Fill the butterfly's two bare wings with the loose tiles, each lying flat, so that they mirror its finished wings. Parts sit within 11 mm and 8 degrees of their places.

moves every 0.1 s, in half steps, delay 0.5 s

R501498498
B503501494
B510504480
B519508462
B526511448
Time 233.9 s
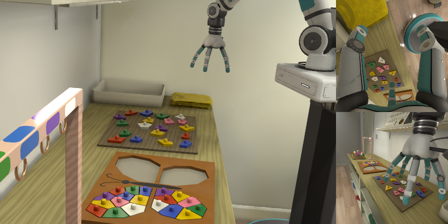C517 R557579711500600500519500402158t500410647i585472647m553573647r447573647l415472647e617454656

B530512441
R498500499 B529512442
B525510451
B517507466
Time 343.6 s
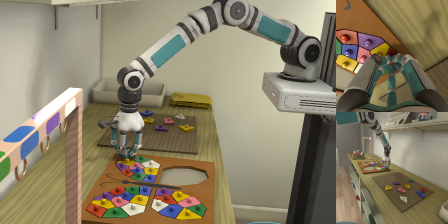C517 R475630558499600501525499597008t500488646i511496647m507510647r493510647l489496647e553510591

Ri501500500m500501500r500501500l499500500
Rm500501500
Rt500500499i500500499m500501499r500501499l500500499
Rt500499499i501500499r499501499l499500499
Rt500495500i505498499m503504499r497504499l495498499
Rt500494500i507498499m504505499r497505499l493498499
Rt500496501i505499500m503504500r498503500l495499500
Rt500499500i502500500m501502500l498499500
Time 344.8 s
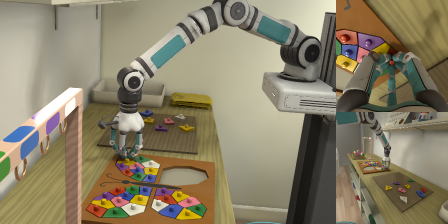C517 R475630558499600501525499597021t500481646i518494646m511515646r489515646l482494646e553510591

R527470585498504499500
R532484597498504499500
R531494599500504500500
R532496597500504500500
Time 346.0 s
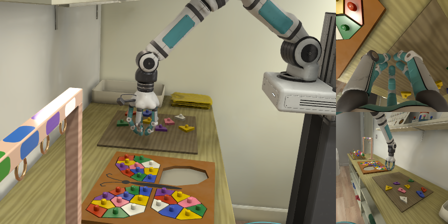C517 R488621600499600500532500595022t500481646i519494647m511515647r489515647l482494646e561487613

R532502597500504500500
R530504591500504500500
R524510574500504500500
R517518547501504498500
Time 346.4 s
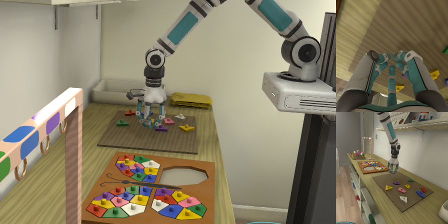C517 R494621618500600500535500594022t500481646i519494647m511515647r489515647l482494646e564483623

R509518521
R502508508502502501500
hold
hold
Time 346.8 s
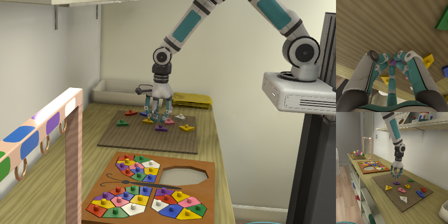C517 R500622638499600499538501593022t500481646i519494647m511515647r489515647l482494646e566481632

hold
hold
hold
R503500499
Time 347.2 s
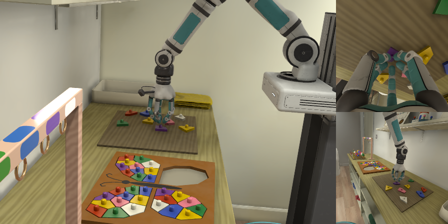C517 R502625643500600500539500592022t500481646i519494647m511515647r489515647l482494646e565482634

hold
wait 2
R502516501t500503500i497501500m498497500r502497500l503501500
R502532501t500505500i495501500m497496500r503496500l504502500
R502528501m497496500r503496500l504502500
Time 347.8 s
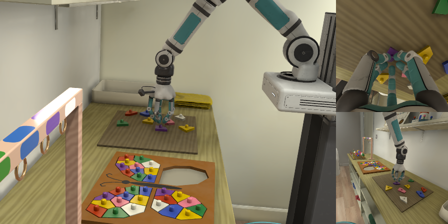C517 R502625642500600500539500592022t500481646i519494647m511515647r489515647l482494646e565482633

R501514503500500500500t500505500i495502500m497496500r503496500l505502500
Rt500505500i495502500m497496500r503496500l505501500
R502500501t500499500i495502500m498497500r500499500l503501500
Rt500502499i498501499m498498499r502498499l503501499
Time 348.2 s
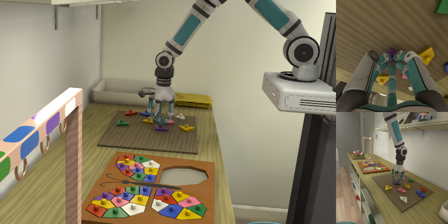C517 R502629642500600500539500592016t500485647i516495647m509513647r491513647l485495647e563484634

Rt500507496i492503494m494492494r506492494l509503494
Rt500512494i486505490m491487490r510486490l516505490
R502498501t500514492i482506488m489484487r512484487l519506487
R502478501i483505489l518506488
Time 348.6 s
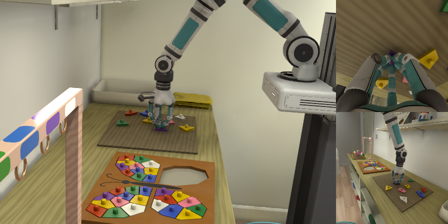C517 R502630642500600500539500592012t500486647i512496648m508511648r492511648l487496648e562486634

R503456495500502500500m489485488r511485488
R505444468
R507444435
R505460411500502500500
R507482400
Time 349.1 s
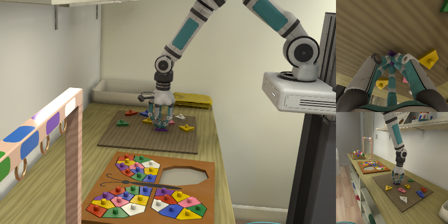C517 R502630642500600500539500592008t500488646i511496646m507509646r493510646l488496646e562485634

R507494396498502499500
R507498396498502499500
R508498394
R510498395499502502500
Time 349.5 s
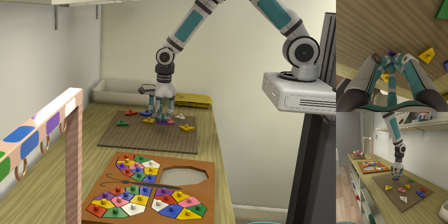C517 R502619633500600500540500591008t500488646i511496646m507509646r493510646l488496646e568478627

R509498397
R508498398498502499500
R507498396498502499500
R507498396
